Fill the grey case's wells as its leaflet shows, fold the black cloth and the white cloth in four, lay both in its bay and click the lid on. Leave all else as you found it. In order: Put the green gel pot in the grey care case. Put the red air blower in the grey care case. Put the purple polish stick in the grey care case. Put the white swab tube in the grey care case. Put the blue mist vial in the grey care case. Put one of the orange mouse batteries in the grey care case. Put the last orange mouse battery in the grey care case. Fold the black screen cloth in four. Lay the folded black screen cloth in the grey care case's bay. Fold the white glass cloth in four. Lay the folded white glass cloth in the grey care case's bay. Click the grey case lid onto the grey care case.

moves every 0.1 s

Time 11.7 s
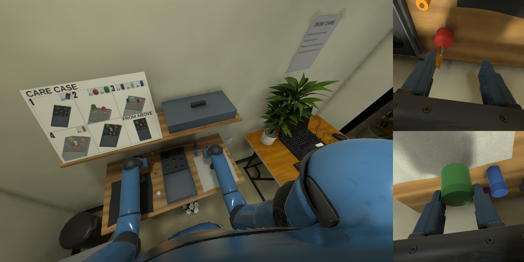C550 R518708377488587549403501475041e546655271 L417704356490587549402500480062e441652250

R447500496500491501500
R448500495500491501500
R448500494500491500500
R448499494500491500500
R448499494500491501500
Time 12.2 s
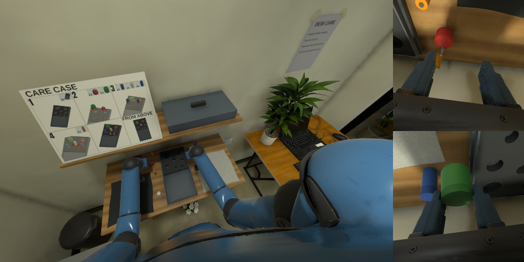C550 R489708374480587546409501459041e539653277 L417704356490587549402500480062e441652250

R448500494499491501500
R448499495499491500500
R448499496500492500500
R449499497500492501500
R452499507500493501500
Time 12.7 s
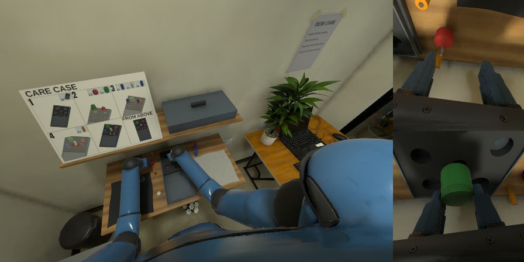C550 R460708371472587542417500445041e527649286 L417704356490587549402500480062e441652249

R458500518500495500500
R471505521
R484509518
R494506510
R500501503
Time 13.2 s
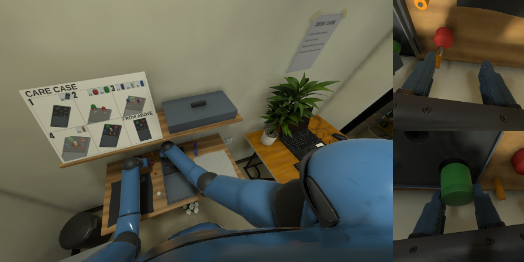C550 R445711380471587540419500441041e514639298 L417704356490587549402500480062e441652249

hold
hold
hold
hold
hold
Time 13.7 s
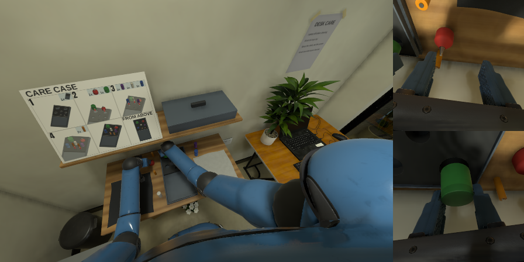C550 R446711380471587540419500441041e514639299 L417704356490587549402500480062e441652250

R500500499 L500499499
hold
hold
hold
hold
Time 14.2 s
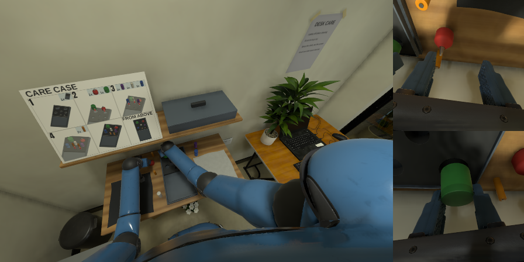C550 R445711380471587540419500441041e514639299 L417704356490587549402500480062e441652249

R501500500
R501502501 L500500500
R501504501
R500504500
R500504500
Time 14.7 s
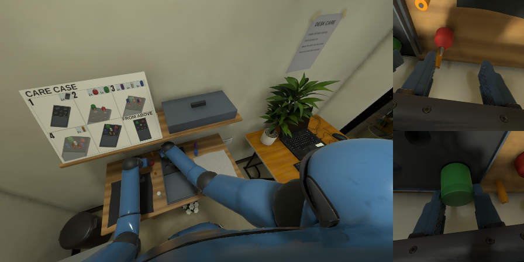C550 R446713380471587540419500441041e514639299 L417704356490587549402500480062e441652249

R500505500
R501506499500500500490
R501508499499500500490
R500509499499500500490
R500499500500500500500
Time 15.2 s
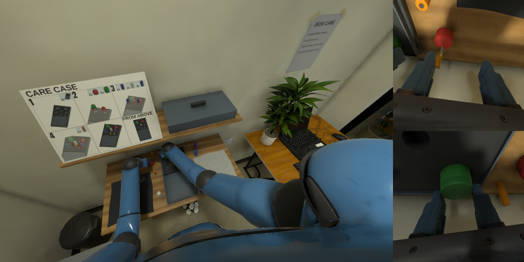C550 R446714381470586541419500441040e513638301 L417704356490587549402500480062e441652250

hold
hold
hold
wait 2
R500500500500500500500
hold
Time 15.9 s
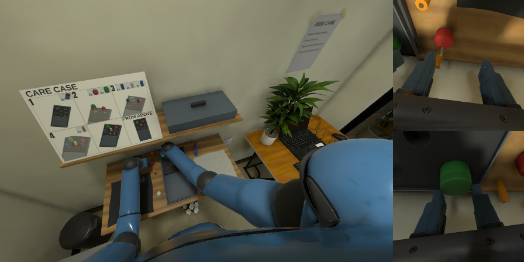C550 R446713381470586541419500441039e514639300 L417704356490587549402500480062e441652249

hold
hold
R500502500500500500512
hold
hold
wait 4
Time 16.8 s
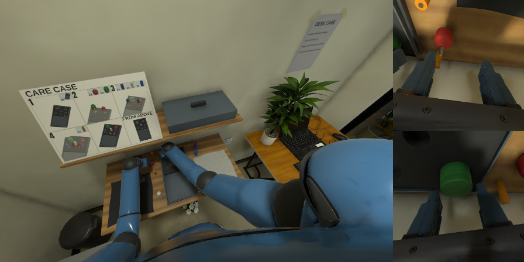C550 R446713381470586541419500441051e514639299 L417704356490587549402500480062e441652249

R506491500499500499500 L506501501
R513479501499501499500 L514504503
R527481504500504500500 L517505504
R543492509500507500500 L516504504
R552499512500508500500 L511502503
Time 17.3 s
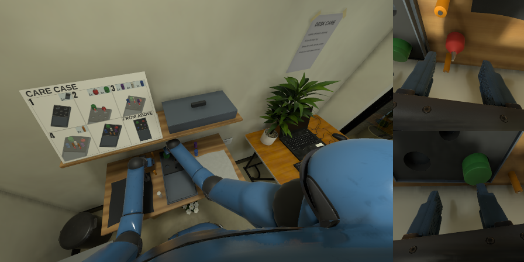C550 R458707383473587542416500446051e522644296 L423706358490587549402500480062e442652250

R553500513500508500500
R553501512500508500500
R552500512500508500500 L499500499
R552500511500508499500
R552500511500508499500
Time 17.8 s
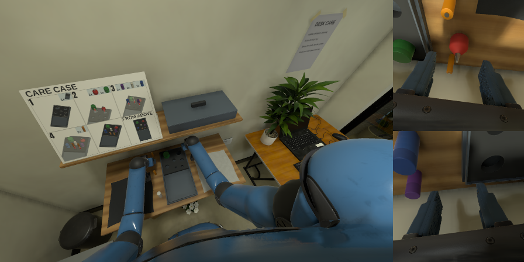C550 R487707389480587545409500459051e534649291 L424706358490587549402500480062e442652250

R546500510500507500500
R536500508500506500500
R521500505500504499500
R507500502
hold
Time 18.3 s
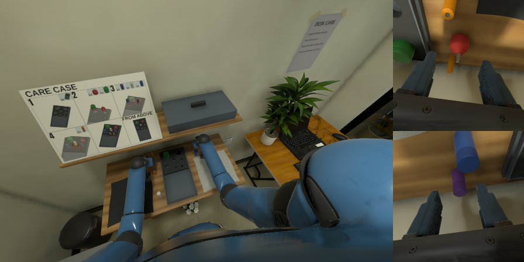C550 R503707393484587547405500468051e538650290 L424706358490587549402500480062e442652250

hold
hold
hold
hold
L501499500
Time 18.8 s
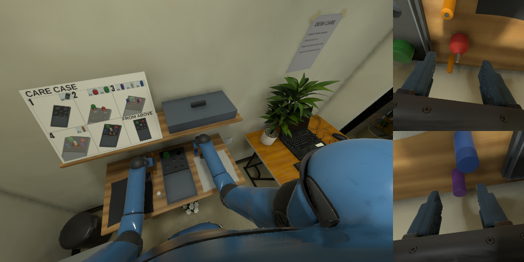C550 R503707393484587547405500468051e538650290 L424706358490587549402500480062e442652250

hold
hold
R508497502 L498510506
R516494505 L497519513
R517494506 L497522516
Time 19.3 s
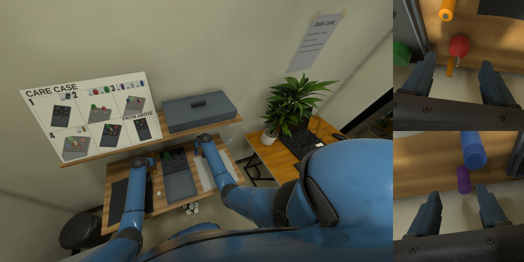C550 R507706394484587547405500468051e539650290 L424710361490587549402500480062e442651254

R513496505 L496523517
R508497503 L496521515
L497517512
L498509506
hold
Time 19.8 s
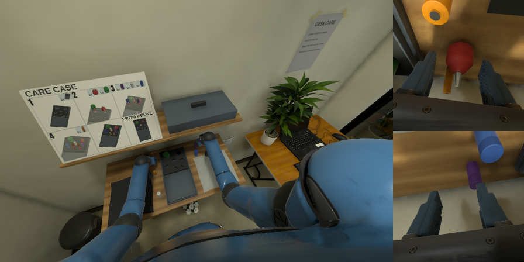C550 R510704395484587547405500468051e540650290 L422721368490587549402500480062e440647263

hold
L501499499500500500460
L501500500500500500460
L500500500500500500460
hold
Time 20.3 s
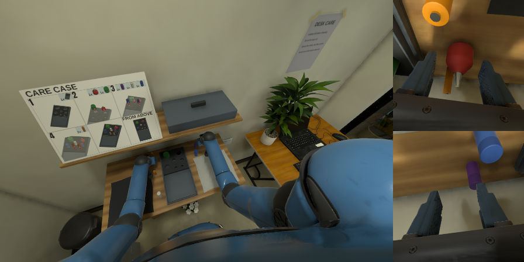C550 R510704395484587547405500468051e540650291 L422720368490587549402500480062e440647263

hold
L500500500500500500460
L500500500500500500465
hold
L500497500
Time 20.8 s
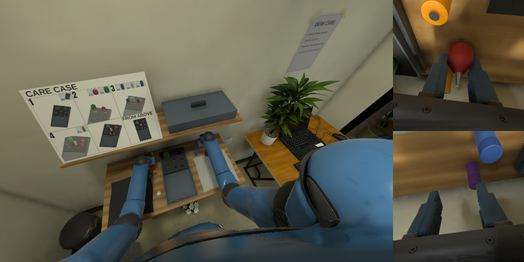C550 R510704395484587547405500468051e540650291 L422720368490587549402500480031e440647263

L501482500
L503467500
L513460502500502500500
L527463504500504500500
L540477507500506500500
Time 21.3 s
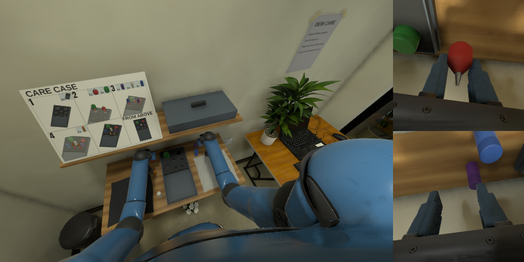C550 R510704395484587547405500468051e541650291 L428704369492587549401500483031e442649260

R500500500 L550491509500508500500
L553498509500509500500
L553500508500508500500
L553500509500508499500
L551502512500508499500
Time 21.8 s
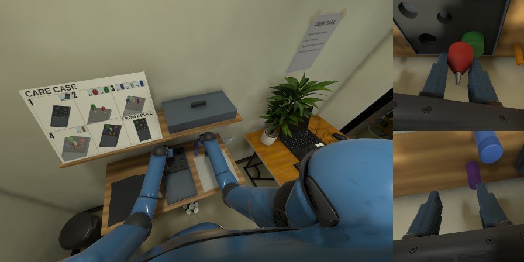C550 R510704395484587547405500468051e540650290 L457702373499587550400500498031e450647264

L538511522500506500500
L523519532500504500500
L511523529
L503522520
L499514510
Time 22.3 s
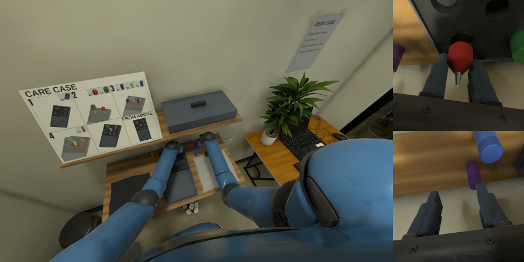C550 R510705395484587547405500468051e540650290 L469713386502587549400500505031e455636282

hold
hold
hold
hold
hold
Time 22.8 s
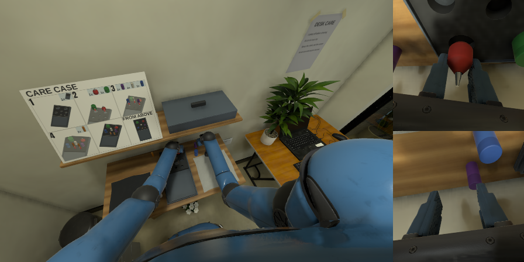C550 R510704395484587547405500468051e540650291 L469713387502587550400500505031e455634284

hold
L499500501
L499500500
hold
hold
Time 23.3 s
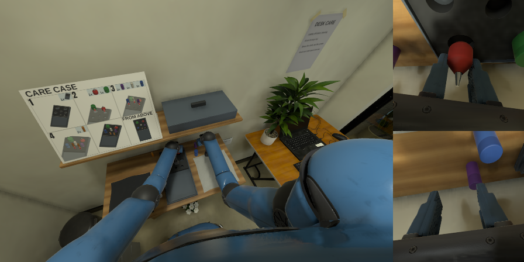C550 R510704395484587547405500468051e540650291 L469714387502587550400500505031e455634284

hold
hold
hold
L501502499
L501504499
L500504499
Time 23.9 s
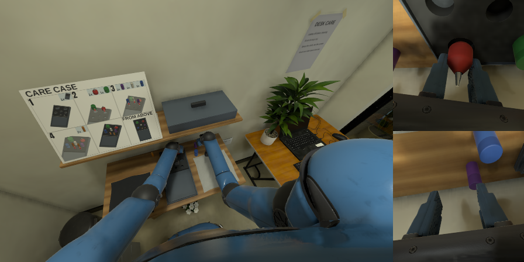C550 R510704395484587547405500468051e540650291 L469715387502587550400500505031e456634285

L500505500
L500505500
L500505500
L500505500
L500505500
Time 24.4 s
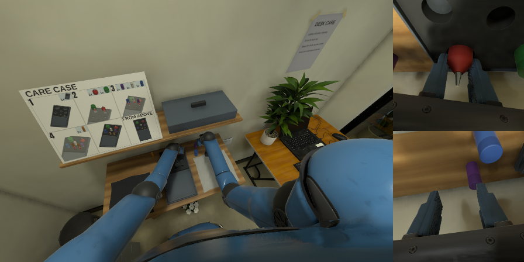C550 R510704395484587547405500468051e540650291 L469718387502587550400500505031e456632287

hold
hold
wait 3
L500500499
hold
L500499499
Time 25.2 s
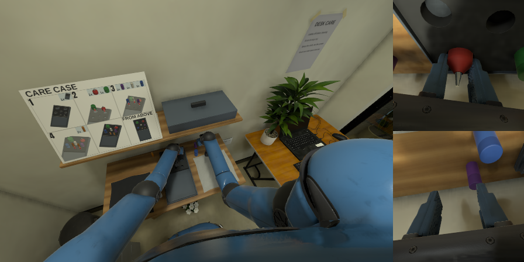C550 R510704395484587547405500468051e540650291 L469719387502587550400500505031e456631287

hold
hold
L500500499500500500514
hold
hold
hold
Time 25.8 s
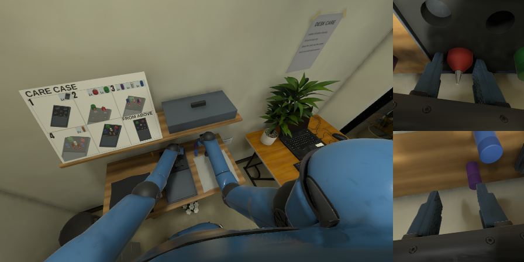C550 R510704395484587547405500468051e540650291 L469719387502587550400500505045e456632287

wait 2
L500499500
R494501498 L500487500
R487503495 L500472498500500500503
R484503494 L500469486
R486502495500500501500 L499477470
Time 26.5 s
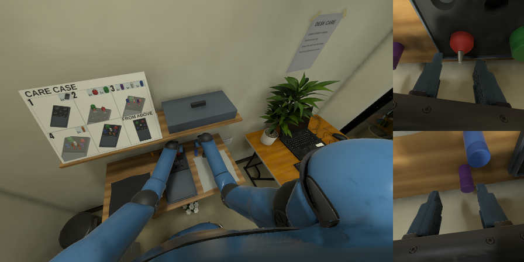C550 R506706394484587547405500468051e539650290 L469709384502587550400500505047e455639278

R490501497 L498484459
R495501498 L498489452
L498493448
L496496446500501500500
L493496446500503500500
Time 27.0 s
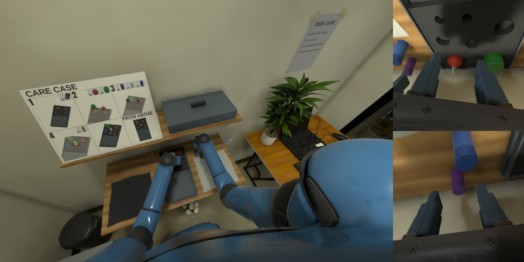C550 R503706393484587547405499468051e538650290 L467703358503587550400500506048e450652250

L487498448500506500500
L481499450500509500500
L476500451500512500500
L474501452500513500500
L474501452500513500500
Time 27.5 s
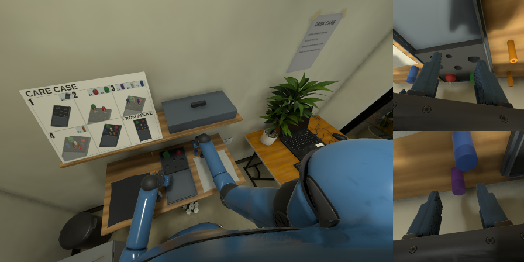C550 R503706393483587547405499468051e539650290 L456702330512586549403500524048e446655222

L474501452499513500500
L474501453499513500500
L477504456500512500500
L483509467501509501500
L489512480500506501500
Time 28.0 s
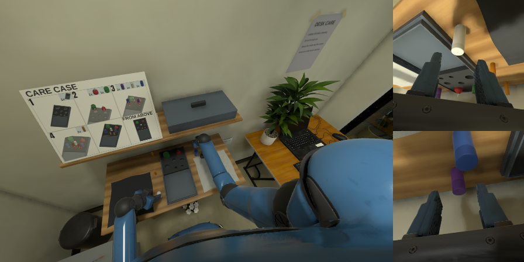C550 R503706393483587547405499468051e538650290 L443704307523586545411500545048e453652204

L494509491
hold
L500500500500500500500
hold
hold
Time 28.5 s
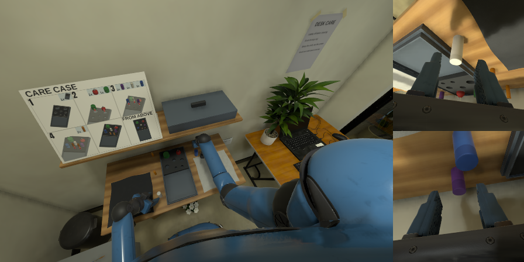C550 R503706393484587547405499468051e538650290 L442706304524586544412500547048e455651203

hold
R497506507
R495514514
R494517517
R495518516
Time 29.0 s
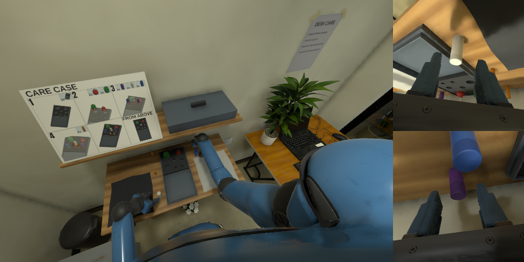C550 R501712399484587547405499468051e536647296 L442706304524586544412500547048e455651203

R495515514
R496512511
R498506506 L500500499
hold
R500499500
R500500500501500500460
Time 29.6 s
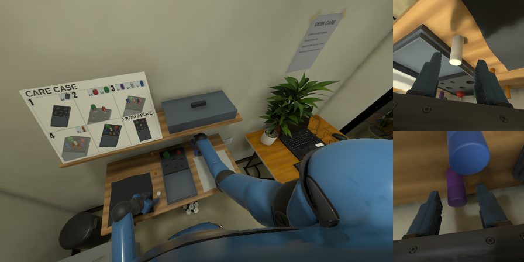C550 R499717403484587547405499468051e534643303 L442706304524586544412500547048e455651203

R500500500501500500460
R500500500500500500460
R500499500500500500460
R500500500500500500469
R500500499
